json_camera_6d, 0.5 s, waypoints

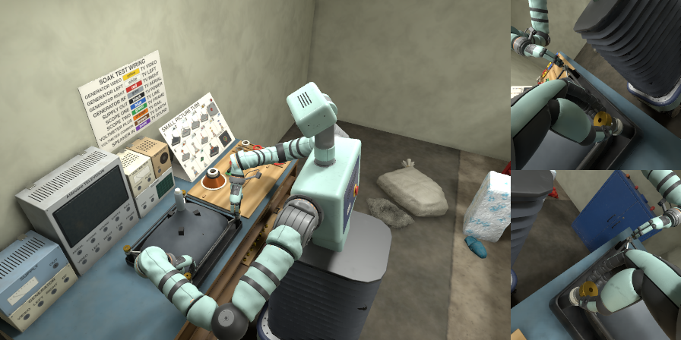R -73 165 1353, 0 78 63, -26 61 -75, 19, tips 12 23 105, 20 55 105, 6 54 106. L -226 352 1121, 1 77 64, -60 51 -61, 18, tips 13 -24 105, 20 -54 105, 5 -55 105. Base. Camera 1868, 0 -78 -63
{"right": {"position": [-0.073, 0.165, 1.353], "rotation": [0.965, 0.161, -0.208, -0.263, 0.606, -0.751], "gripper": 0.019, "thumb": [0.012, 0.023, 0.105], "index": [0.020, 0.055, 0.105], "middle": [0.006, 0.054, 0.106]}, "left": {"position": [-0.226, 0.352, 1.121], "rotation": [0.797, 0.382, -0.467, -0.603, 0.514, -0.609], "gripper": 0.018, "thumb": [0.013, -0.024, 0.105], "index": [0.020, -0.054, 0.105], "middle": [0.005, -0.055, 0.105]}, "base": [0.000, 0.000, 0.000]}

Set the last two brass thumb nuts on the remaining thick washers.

{"right": {"position": [-0.074, 0.165, 1.354], "rotation": [0.965, 0.161, -0.208, -0.263, 0.605, -0.752], "gripper": 0.004, "thumb": [0.014, 0.034, 0.102], "index": [0.019, 0.050, 0.104], "middle": [0.006, 0.049, 0.104]}, "left": {"position": [-0.225, 0.353, 1.121], "rotation": [0.798, 0.383, -0.466, -0.603, 0.515, -0.609], "gripper": 0.004, "thumb": [0.013, -0.034, 0.102], "index": [0.020, -0.051, 0.104], "middle": [0.005, -0.050, 0.104]}, "base": [0.000, 0.000, 0.000]}
